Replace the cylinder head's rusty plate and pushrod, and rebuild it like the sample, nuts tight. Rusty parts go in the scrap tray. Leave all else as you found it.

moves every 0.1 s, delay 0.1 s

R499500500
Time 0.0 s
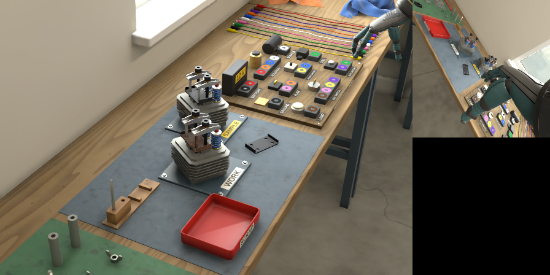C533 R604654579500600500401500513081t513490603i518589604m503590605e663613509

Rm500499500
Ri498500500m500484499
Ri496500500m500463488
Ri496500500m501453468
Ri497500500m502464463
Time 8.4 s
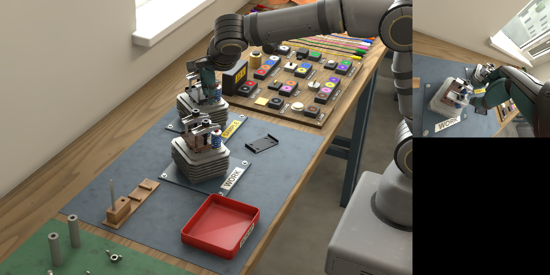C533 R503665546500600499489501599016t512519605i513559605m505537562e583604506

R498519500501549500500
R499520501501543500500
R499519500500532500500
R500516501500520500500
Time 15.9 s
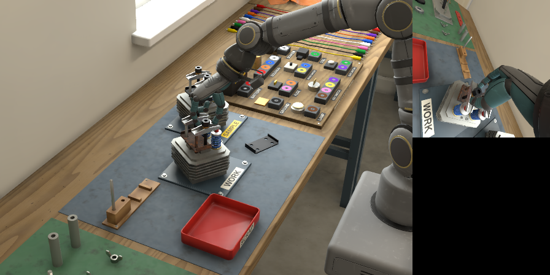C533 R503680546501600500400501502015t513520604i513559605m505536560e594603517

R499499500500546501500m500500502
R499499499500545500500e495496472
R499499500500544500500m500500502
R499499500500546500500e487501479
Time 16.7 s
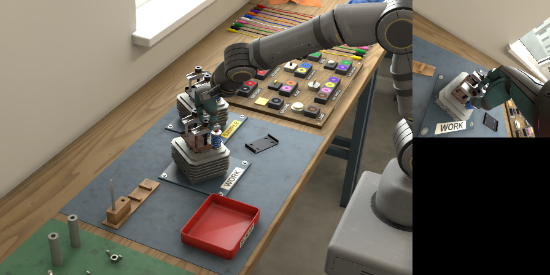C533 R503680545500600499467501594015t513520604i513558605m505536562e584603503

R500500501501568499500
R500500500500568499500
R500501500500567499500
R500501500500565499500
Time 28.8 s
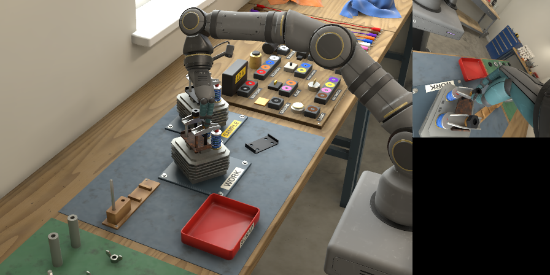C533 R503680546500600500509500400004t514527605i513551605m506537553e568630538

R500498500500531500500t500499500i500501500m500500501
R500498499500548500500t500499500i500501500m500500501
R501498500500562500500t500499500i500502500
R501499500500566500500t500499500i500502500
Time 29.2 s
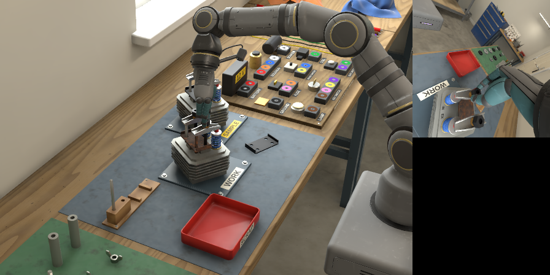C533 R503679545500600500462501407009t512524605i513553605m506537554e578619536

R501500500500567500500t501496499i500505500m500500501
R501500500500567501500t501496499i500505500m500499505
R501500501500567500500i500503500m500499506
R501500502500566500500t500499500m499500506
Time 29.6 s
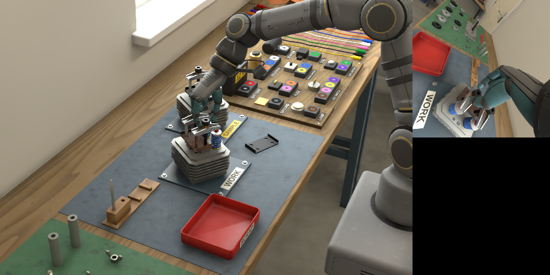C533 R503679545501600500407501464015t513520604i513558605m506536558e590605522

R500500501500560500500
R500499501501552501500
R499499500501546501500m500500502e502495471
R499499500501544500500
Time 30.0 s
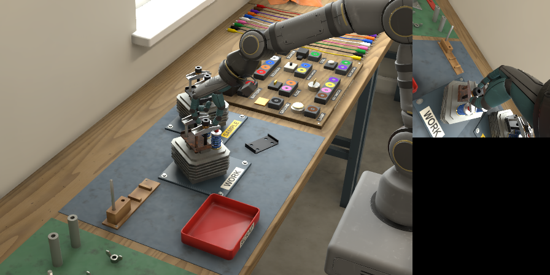C533 R503680546501600500404501530015t513520604i513558605m505537561e594601510

R499499499500543500500e493500478
R499499501500545500500
R499499501501551500500
R499499502501559500500e471509483
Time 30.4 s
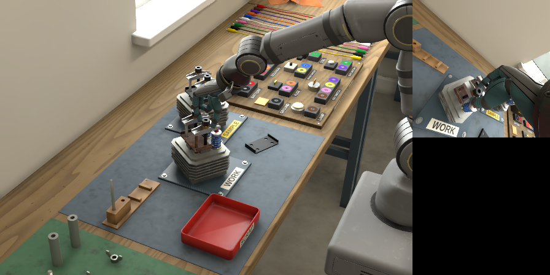C533 R503679545500600499433501574015t513520604i513558605m505536562e590601503

R499499502501565500500
R499499502501567500500
R500500501501568499500
R500501500501568499500
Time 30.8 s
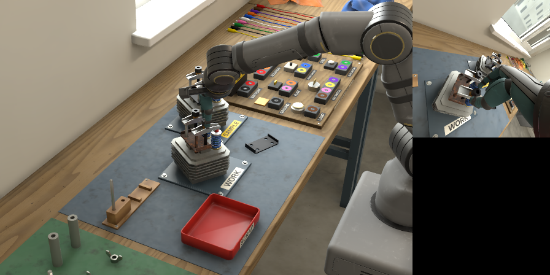C533 R503679546499600499505501600015t513520604i513558605m505536562e576607498

R500501500500568499500
R500501500500566500500
R500500500500557500500
R500500500500544499500
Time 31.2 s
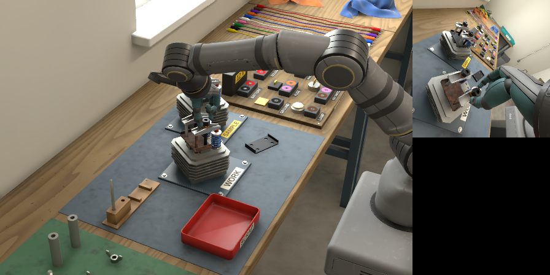C533 R503679545499600500575500566015t513520604i513558605m505536562e559622500

R501500500500527499500
R501500501
hold
hold
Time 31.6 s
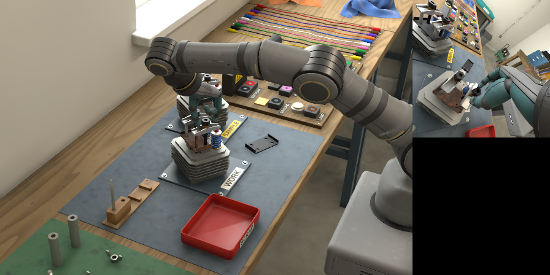C533 R503679545500600501588499547015t513520604i513558605m505536562e554628503

hold
hold
hold
R500500501
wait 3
Rt499505500i499496500
R500500501500499500500
Ri500496500
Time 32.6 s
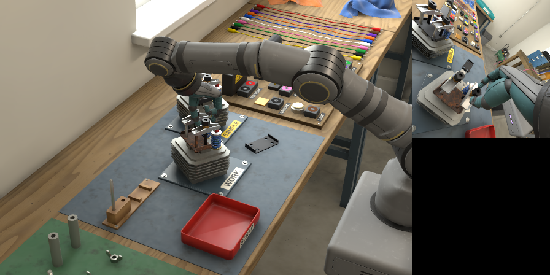C533 R503679545500600500588499547012t513522604i513557605m505536562e554628503

R501500501500497500500t500504500i500495500
R501499501499489500500t500504500i500495500
R501499501499478500500t500504500i500495500
R500499501500462501500t500503499i500497499
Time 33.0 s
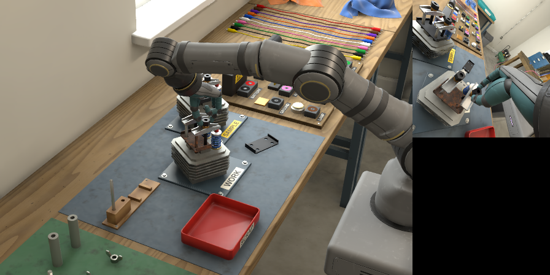C533 R503680546501600500584500554006t513526605i513553606m505536562e556625502

R500499501500448501500t501509497i502491497m500500498
R501499500500439501500t501515495i502485494m500500497
R501499500500435500500t501516495i503484494
R500499500500435500500t501516494i503484494m500500497
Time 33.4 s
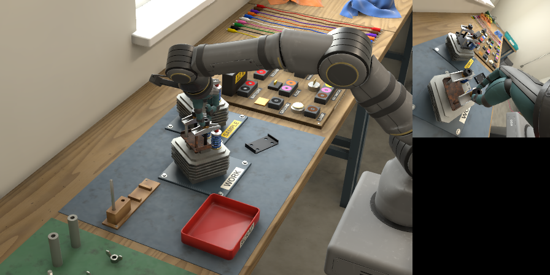C533 R503680546500600500538500592005t513527604i513551605m505537560e570611497

R500499500500435500500
R500499500500435500500m500500497
R500499500500436501500
R501499500500442501500
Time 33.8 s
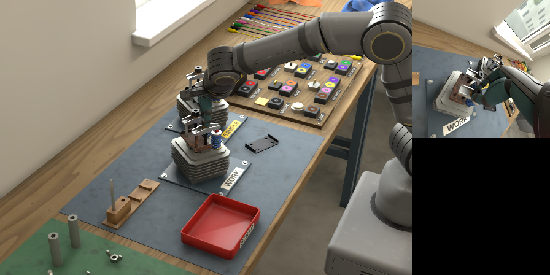C533 R503680545501600500461500592004t513528604i514552605m505537557e586603501

R500499500499449501500t501515495m500500498
R500499501500454500500e514497517
R500499501500456500500
R500499502500456500500m500500498e505501523
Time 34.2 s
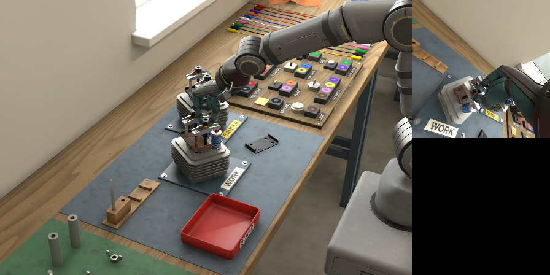C533 R503680545501600500415500552004t512528604i513552605m505537555e593601506

R500499501499454500500
R500499501499448500500e495507534
R499499501499441500500m500501499
R499498501498436501500
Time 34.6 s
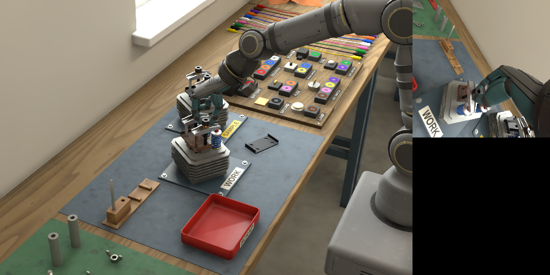C533 R503680545501600501400501498004t513528604i514552605m505537554e592603516

R499499500498434501500
R499499500498434500500
R500499500499434500500
R500499500500435500500
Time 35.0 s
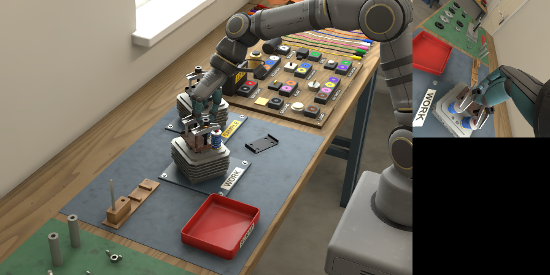C533 R503679545500600501431500428005t513527604i514551605m505538553e583613532

R500499501500437500500
R500499501500446499500
R500500501500458498500
R501499500500475499500
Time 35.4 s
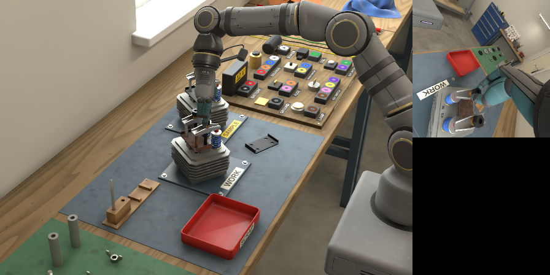C533 R503679546499600500495500400005t514527604i514551605m505538553e570627538

hold
R501499500500497499500
hold
hold
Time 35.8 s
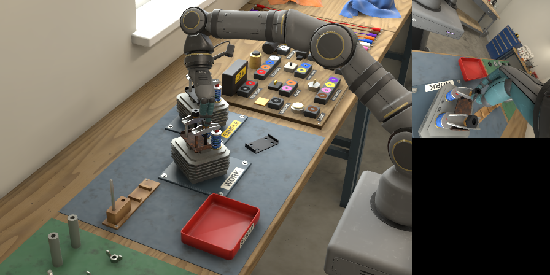C533 R503679546499600500510500401005t514527604i514551605m505538553e567630538

R500499500500505500500t501511496i501489496
R500499500500512500500t500503499i500497499
R500499500500531500500t500499500i500501500
R500499500500548500500t500499500i500501500
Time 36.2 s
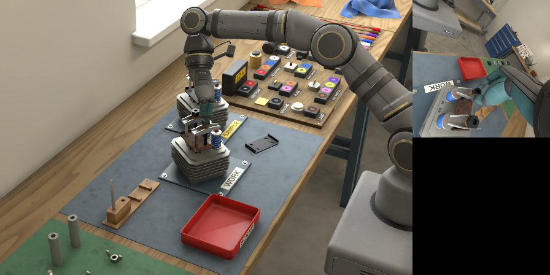C533 R503679545500600500502500400006t513526604i513552605m505538553e570627538

R501499501500562500500t500499500i500502500
R501499500500566500500t500498500i500502500
R501500500500568500500t501496500i500505500m500500502
R501500500500567500500t501496500m500499505
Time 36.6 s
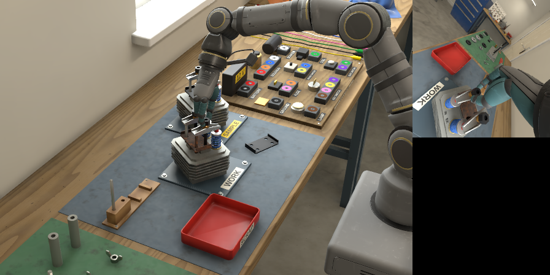C533 R503679545500600500436500423010t513523605i513555605m505538553e585611530

R501500501500567500500t500497500m500498506
R501500502500565500500m500499506
R500500501500559500500m500500504
R500499501500552500500m500500502
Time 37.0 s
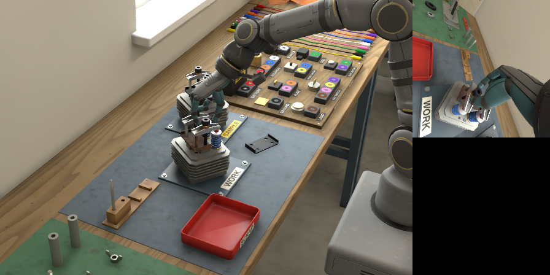C533 R503680546501600500400501493015t513520605i513559605m505536560e593602514

R499499500500547500500i499500500m500500502e502495471
R499499500500545501500
R498499499501544501500e493500477
R499499501501544500500
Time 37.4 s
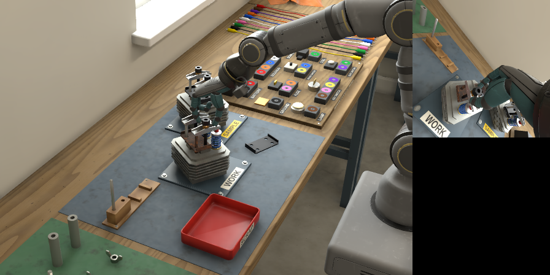C533 R503680545501600499412501548015t513520605i513559606m505536562e593601506

R499499501501551500500
R499499502501559500500e471509482
R499499502501565500500
R499499501501567500500
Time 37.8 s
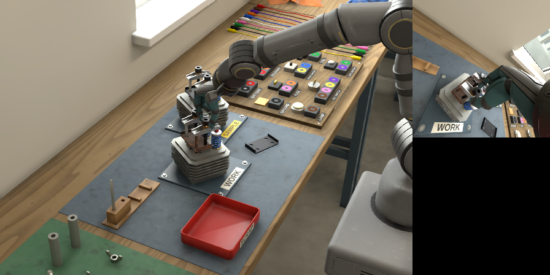C533 R503679545500600499456501590015t513520605i512559606m505536562e584603500

R500500501501568500500
R500500500501568499500
R500501500500567499500
R500501500500566500500
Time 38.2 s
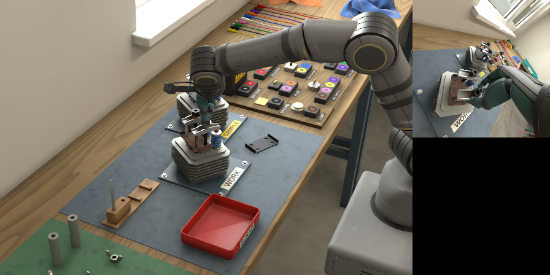C533 R503679546500600500535500594015t513520605i512559606m505536562e566614497

R500501500500557500500
R500500500500545500500
R501500500499527499500
hold
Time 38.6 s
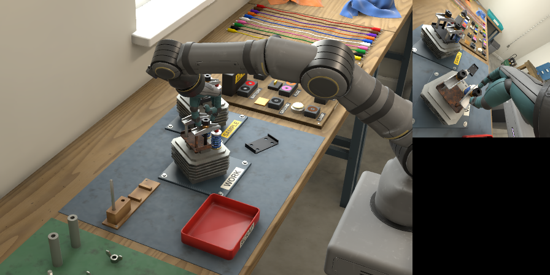C533 R503679545500600501585500552015t513520605i512559606m505536562e554627502

hold
hold
R500499501
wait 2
R500500501500501500500t499503500i500497500
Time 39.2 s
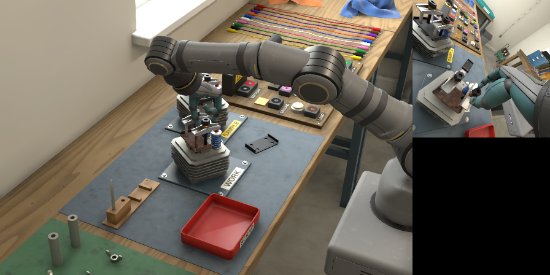C533 R503679545501600500588500547015t513520605i512559606m505536562e554628503

R500500501500502501500t499505500i500494500
R500500501500501501500t500505500
R501499501500497500500t500505500i500494500
R501499501500488500500t500505500i501494500
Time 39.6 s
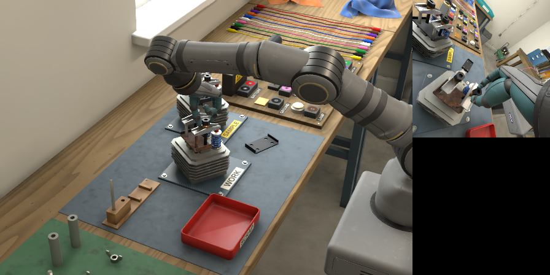C533 R503679546500600500588500547007t513525605i513554606m505536562e554628503

R501499500500477500500t500505500i500498500
R500499500500462500500t500503499i501495499
R500499500500449500500t501509497i502489496m500500498
R500499501500441500500t501514495i503483494m500500497
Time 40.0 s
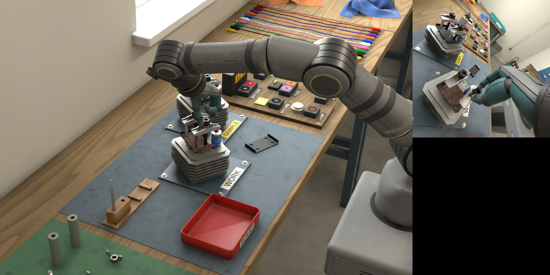C533 R503679546500600500564500577005t513526605i513552606m505536562e561619498

R500499501500438500500t501516494i503482493
R500499500500437500500t501517494i503482493m500500497
R500499500500437501500m500500497
R500499500500437501500
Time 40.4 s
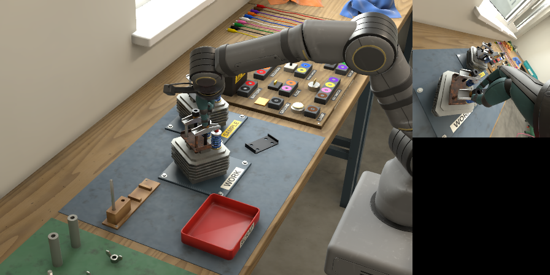C533 R503679546501600500494500600004t513527604i513551606m506536558e578606498

R500499500500438501500m500500497
R500499500500442500500
R501500500499447500500
R501500500499451500500m500500498
